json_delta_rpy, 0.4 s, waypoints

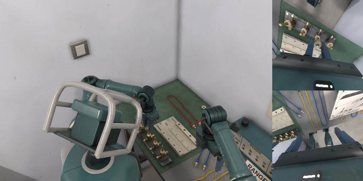R 413 -51 267, 0 0 -100, 0 -100 0, 110. L 328 306 122, -2 -1 -100, -35 94 0, 25. Base. Camera -5 -517 1096, 26 73 -64, 92 -39 -8

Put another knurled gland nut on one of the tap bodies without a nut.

{"left": {"position": {"x": 0.1, "y": -0.3, "z": -11.0}, "rotation": {"roll": -0.1, "pitch": 0.2, "yaw": 0.0}, "grip": 0.13}}
